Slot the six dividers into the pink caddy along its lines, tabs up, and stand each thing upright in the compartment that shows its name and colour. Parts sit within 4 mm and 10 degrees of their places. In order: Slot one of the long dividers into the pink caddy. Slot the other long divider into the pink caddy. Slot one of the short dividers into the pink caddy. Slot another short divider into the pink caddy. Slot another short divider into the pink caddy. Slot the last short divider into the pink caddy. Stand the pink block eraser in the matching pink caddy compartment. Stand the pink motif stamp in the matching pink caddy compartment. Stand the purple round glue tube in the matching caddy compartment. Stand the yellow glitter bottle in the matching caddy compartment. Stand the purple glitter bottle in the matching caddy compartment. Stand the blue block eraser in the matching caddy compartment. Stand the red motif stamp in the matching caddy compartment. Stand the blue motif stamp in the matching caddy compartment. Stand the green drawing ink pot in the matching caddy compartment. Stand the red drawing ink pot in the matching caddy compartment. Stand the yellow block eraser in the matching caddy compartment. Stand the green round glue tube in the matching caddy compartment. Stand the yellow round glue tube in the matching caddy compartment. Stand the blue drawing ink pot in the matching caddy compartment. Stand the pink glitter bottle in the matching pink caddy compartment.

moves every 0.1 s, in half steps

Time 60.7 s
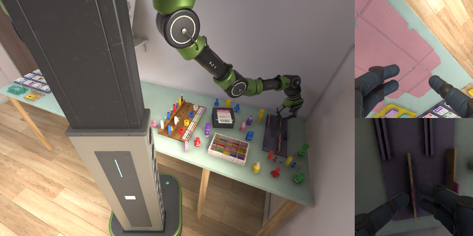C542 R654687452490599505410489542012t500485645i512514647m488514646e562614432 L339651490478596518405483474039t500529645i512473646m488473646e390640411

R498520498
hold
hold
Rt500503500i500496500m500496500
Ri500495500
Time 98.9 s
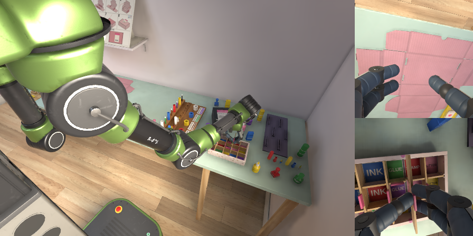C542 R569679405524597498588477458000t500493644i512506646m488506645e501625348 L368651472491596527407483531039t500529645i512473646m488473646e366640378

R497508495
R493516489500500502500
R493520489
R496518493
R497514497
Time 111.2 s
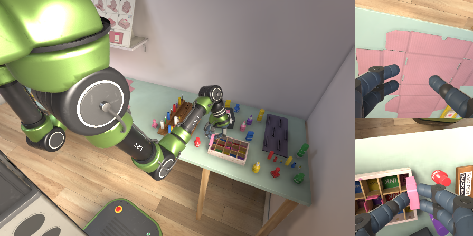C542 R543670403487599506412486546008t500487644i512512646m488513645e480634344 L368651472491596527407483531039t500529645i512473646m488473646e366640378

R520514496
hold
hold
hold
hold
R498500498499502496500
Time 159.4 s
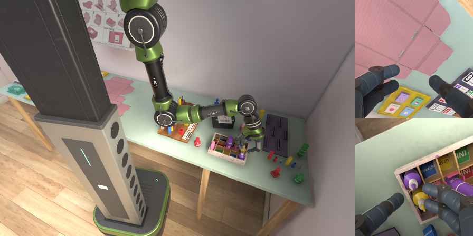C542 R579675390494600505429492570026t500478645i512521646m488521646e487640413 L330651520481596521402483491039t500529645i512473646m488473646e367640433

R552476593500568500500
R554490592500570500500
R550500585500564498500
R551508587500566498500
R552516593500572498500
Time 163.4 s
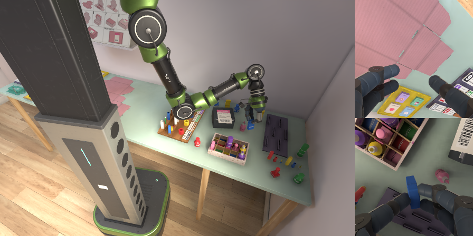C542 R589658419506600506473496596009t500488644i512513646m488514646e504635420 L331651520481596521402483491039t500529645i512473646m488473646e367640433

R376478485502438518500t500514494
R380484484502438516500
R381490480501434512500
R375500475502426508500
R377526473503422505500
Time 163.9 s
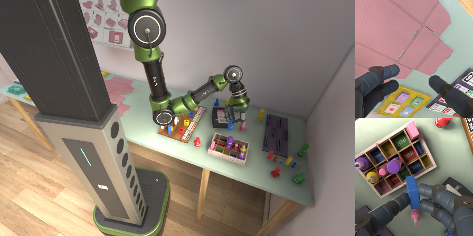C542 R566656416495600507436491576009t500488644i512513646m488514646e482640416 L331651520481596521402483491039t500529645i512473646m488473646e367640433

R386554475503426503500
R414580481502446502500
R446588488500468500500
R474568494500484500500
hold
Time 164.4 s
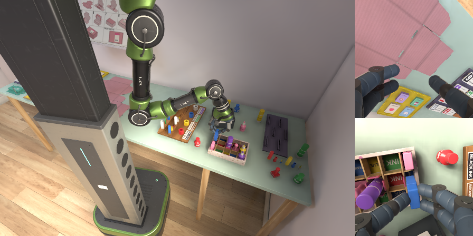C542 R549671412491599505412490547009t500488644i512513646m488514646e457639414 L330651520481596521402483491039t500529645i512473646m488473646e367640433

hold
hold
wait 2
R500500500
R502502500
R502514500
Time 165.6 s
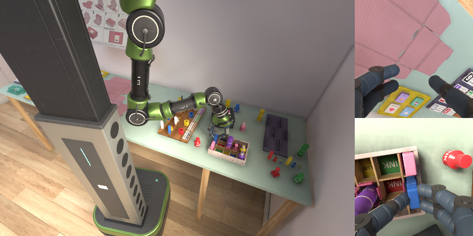C542 R549680412491599505412489547009t500487644i512512646m488514645e454638413 L330651520481596521402483491039t500529645i512473646m488473646e367640433

R500522498
R500514498t500512495m500489496
hold
R500502500500500498500m500490496
hold
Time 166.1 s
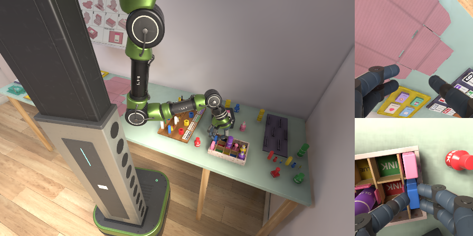C542 R549682412491600505412490547009t500487644i512512646m488514645e453638413 L330651520481596521402483491039t500529645i512473646m488473646e367640433

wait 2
Rt500506498i500494498m500495498
Rt500499500i500499500m500499500
Rt500498500i500501500m500501500
Rt500498500i500502500m500502500
Rm500502500
hold
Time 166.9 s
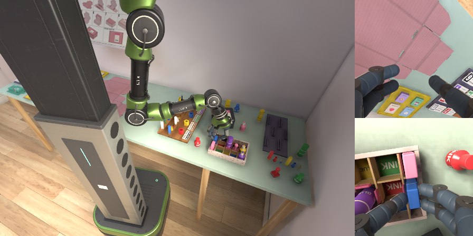C542 R549682413492600505412490547014t500484645i512515646m488516646e453638413 L330651520481596521402483491039t500529645i512473646m488473646e367640433

Ri500501500
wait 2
R500478498
R502454498t500496500i500504500m500504500
R508430492502504500500t500495500i500505500m500505500
R521420483500506500500t500495501m500504501
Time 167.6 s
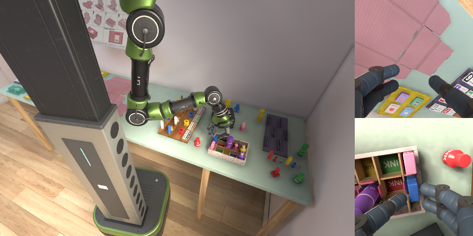C542 R549676412492600505412490547020t500481645i512518646m488519646e454638414 L330651520481596521402483491039t500529645i512473646m488473646e367640433

R547424463500512500500t500496501
R575436444500516500500i500502501
R598462426500522500500
R610486417500522500500i500501500
R618506414500520500500
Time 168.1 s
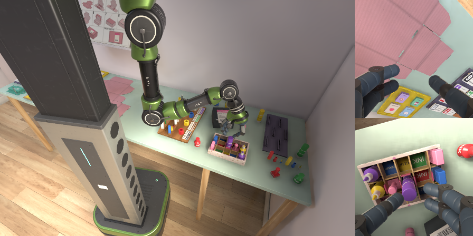C542 R564665401492600506419490557026t500478646i512521647m488521647e475640415 L330651520481596521402483491039t500529645i512473646m488473646e367640433

R617514412500518500500
R617518412500516500500
R617518412498516498500
R618520414498514498500
R618522414498512498500
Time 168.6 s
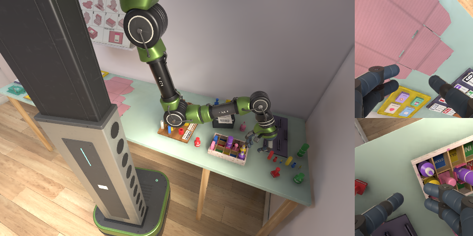C542 R589669383492599507426490567026t500478646i512521646m488521647e500637409 L331651520481596521402483491039t500529645i512473646m488473646e367640433

R616530414500510498500
R609540420499510496500
R588552435
R562558455497506497500
R533546474
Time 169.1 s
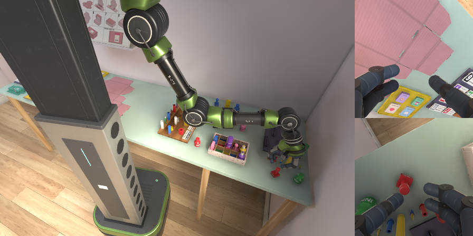C542 R610678368493600507431490571026t500478646i512521646m488521647e519628401 L331651520481596521402483491039t500529645i512473646m488473646e367640433

hold
R502508498500500498500
hold
hold
hold
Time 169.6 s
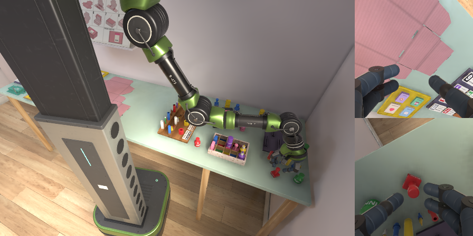C542 R612681367494600507431491572026t500478646i512521646m488521647e521627401 L331651520481596521402483491039t500529645i512473646m488473646e367640433

R500518498
R502532498500502500500t500504500i500496500m500496500
R500530498t500505500m500495500
R500516498t500505500i500496500m500495500
Rt500505500i500496500m500495500
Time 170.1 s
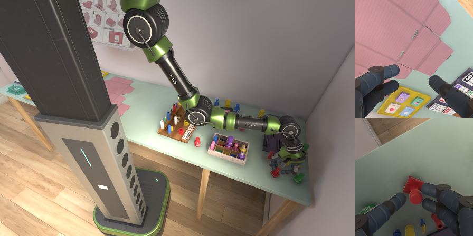C542 R612686366494600507432491573019t500482646i512518646m488517647e521627400 L331651520481596521402483491039t500529645i512473646m488473646e367640433

Rt500504500i500496500m500496500
Rt500501500i500499500m500499500
Rt500507497i500495498m500495498
Rt500512495i500492497m500491496
R498496500t500513495i500490497m500489496
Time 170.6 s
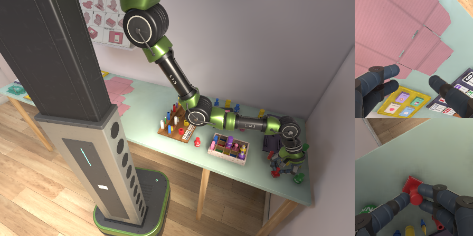C542 R612686366494600507432491573008t500488644i512513645m488513646e521627400 L331651520481596521402483491039t500529645i512473646m488473646e367640433

R498484500t500509497i500493498m500490497
R498468500t500508497
R498458498m500492497
R498456498t500507497i500495498m500493497
R498468498t500506498i500496499m500494498
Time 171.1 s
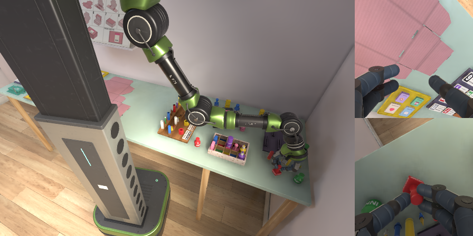C542 R612680366494600507432491573007t500488644i512512646m488512646e521627400 L331651520481596521402483491039t500529645i512473646m488473646e367640433

Rt500505498m500495498
Ri500497499
Rt500504498
hold
Rt500504499m500496499
R493482504500504500500t500505498m500495498
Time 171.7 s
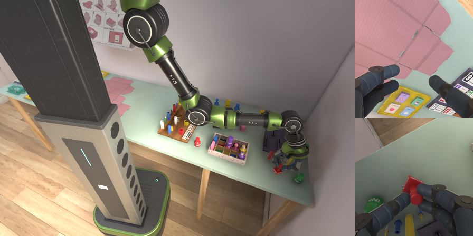C542 R612678366494600507432491573008t500487645i512513646m488512646e521627400 L331651520481596521402483491039t500529645i512473646m488473646e367640433

R485454514500508500500t500506498i500496499
R467432536500518500500
R445426566500532502500t500505498
R424434589500542502500
R409448607502550502500i500497498
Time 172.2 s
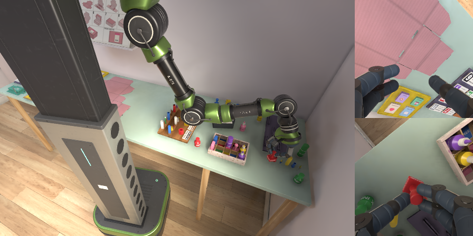C542 R603666378495600508447491584007t500488644i512512646m488512646e516630405 L331651520481596521402483491039t500529645i512473646m488473646e367640433

R404462612502552502500t500504499i500497499
R403472614503552503500m500496499
R411482606502546502500i500497499
R426494591502540500500
R437510576502532500500
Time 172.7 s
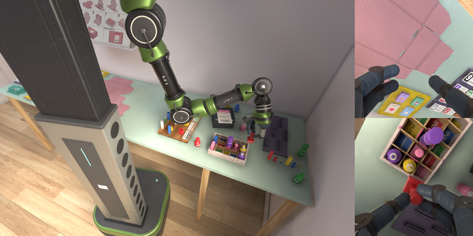C542 R586662400499599510477490597008t500487645i512513646m488512646e503636413 L331651520481596521402483491039t500529645i512473646m488473646e367640433

R443528564503526503500t500503499i500498499m500497499
R450548552503520505500t500502499i500499499
R463564537503514503500
R477562524500508502500
R488542511500504502500t500503499i500498500
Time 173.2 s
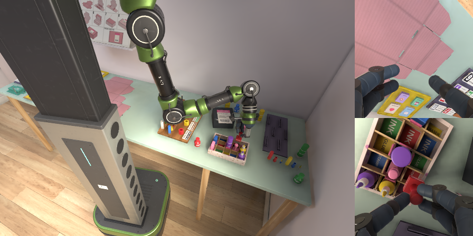C542 R578672409498599511489489599008t500487645i512513645m488512646e494638416 L331651520481596521402483491039t500529645i512473646m488473646e367640433

Rt500505498i500497499m500495498
Rt500506498i500496499
Rt500505498
hold
R498502498i500497499
R498518498500500498500t500504499m500496498
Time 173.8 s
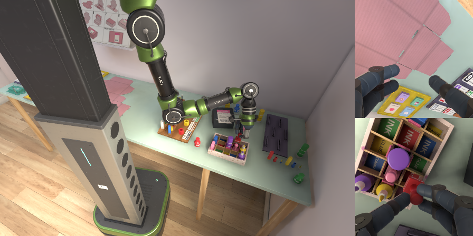C542 R577674409498599511490489599008t500488645i512513646m488512646e494638416 L331651520481596521402483491039t500529645i512473646m488473646e367640433

R498536498499500496500
R498548498
R498548498
R498536498500500498500i500498499
R498524498t500503498
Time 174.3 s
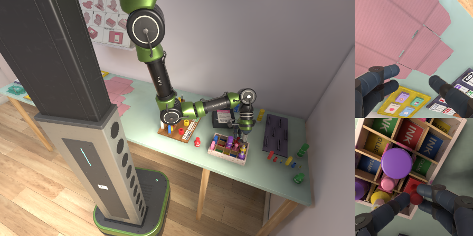C542 R577682409499599511489489599008t500487645i512513646m488512646e491639416 L331651520481596521402483491039t500529645i512473646m488473646e367640433

R498514498m500497499
Rt500503499
Rt500506498i500496499m500495498
Rt500509497i500494498m500492497
hold
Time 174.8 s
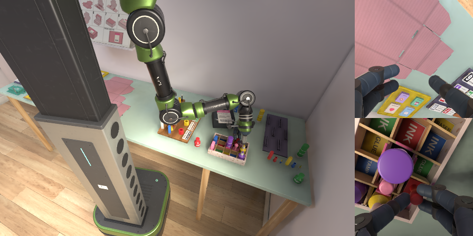C542 R577684409500599511489489599007t500488644i512512645m488512646e490639416 L331651520481596521402483491039t500529645i512473646m488473646e367640433

Rt500508497
Rt500507498m500493498
Rt500506498i500495498m500494498
Rt500503499i500497499m500497499
Rt500500499i500499500m500500499
Rt500499500i500502500m500501500
Rt500497500i500503500m500503500
Rt500497500i500504500m500504500
Rt500497500m500503500
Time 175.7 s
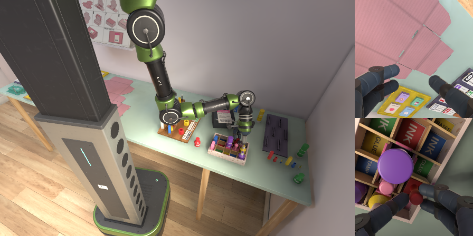C542 R577684409500599511489489599014t500485645i512516646m488516646e490639416 L331651520481596521402483491039t500529645i512473646m488473646e367640433

Rt500498500m500502500
Rt500498500m500502500
Rt500497500
Rt500498501i500501501
Rt500498501
Ri500501501
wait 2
R498476498
R500456502500502500500t500497500i500503500m500504501
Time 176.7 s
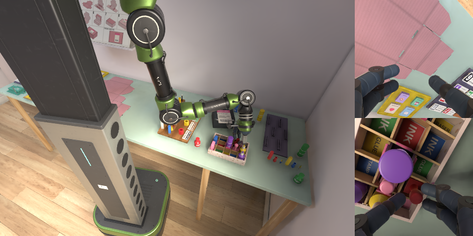C542 R577682409500599511489489599020t500481646i512518647m488518646e490639416 L331651520481596521402483491039t500529645i512473646m488473646e367640433

R510446510499512494500
R523450521499524486500
R549456534501538469500m500501500
R572462547502550456500
R588466560508560447500
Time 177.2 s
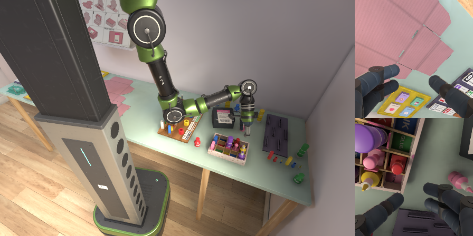C542 R586673416520598509510489599026t500478646i512521647m488521647e494638417 L331651520481596521402483491039t500529645i512473646m488473646e367640433

R593470573518564445500
R587476587529566448500
R578480599538566452500
R565486614549564462500
R549492626559562472500
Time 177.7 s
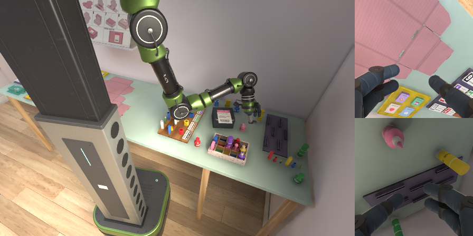C542 R604669436556582512545458579026t500478646i512521647m488521647e500637421 L331651520481596521402483491039t500529645i512473646m488473646e367640433

R529494637566560485500
R512498641569558497500
R494500643570556509500
R477502641570556519500
R463502634566556530500
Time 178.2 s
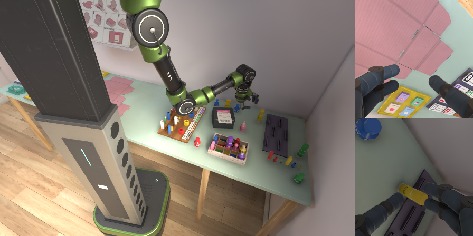C542 R606669466563574524569433527026t500478646i512521647m488521647e505635426 L331651520481596521402483491039t500529645i512473646m488473646e367640433

R451500626562556537500
R437500611553558545500
R428502596545560551500
R420504580531562556500
R416506562520564559500
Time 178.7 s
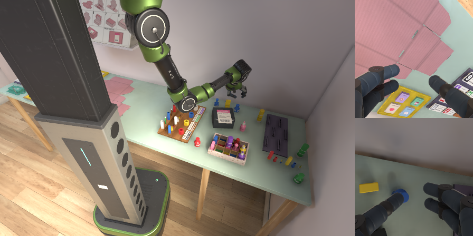C542 R592670488547585525587460472026t500478646i512521647m488521647e506634430 L331651520481596521402483491039t500529645i512473646m488473646e367640433

R412508545507566560500
R410510529497568558500
R409512515486570555500
R411512504479568552500
R424512501477562542500
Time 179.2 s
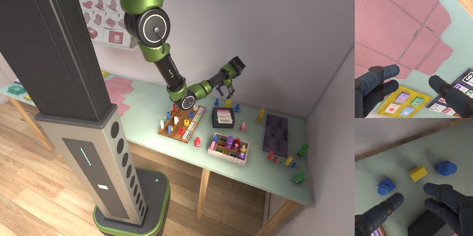C542 R573673492517598503573489432026t500478646i512521647m488521647e505633433 L331651520481596521402483491039t500529645i512473646m488473646e367640433

R439510504480554531500
R462512521488554519500
R476518540494556510500
R487532550499556504500
R491542549500550502500
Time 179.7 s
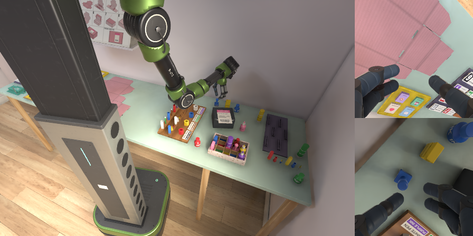C542 R566677499504600491542491410026t500478646i512521647m488521647e504633436 L331651520481596521402483491039t500529645i512473646m488473646e367640433

R495536534502534500500
hold
hold
hold
hold
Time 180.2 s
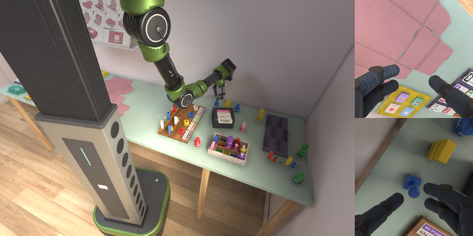C542 R566681502503600492532491406026t500478646i512521647m488521647e503633437 L331651520481596521402483491039t500529645i512473646m488473646e367640433

R498516498
R498532500t500505500i500495500m500495500
R496532501i500494500
R498518500t500505500m500494500
Rm500497500
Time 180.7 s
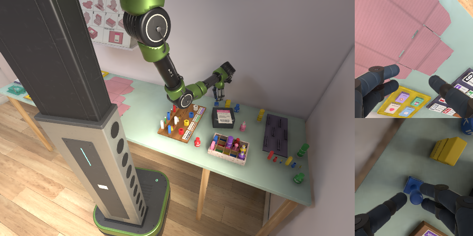C542 R566686502503600492532491406016t500483646i512516647m488516647e502634436 L331651520481596521402483491039t500529645i512473646m488473646e367640433

Rt500508497i500493498m500493498
Rt500503500i500497500m500497500
Rt500507498i500494498m500494498
Rt500511495i500491496m500491496
R500496498t500512494m500490496
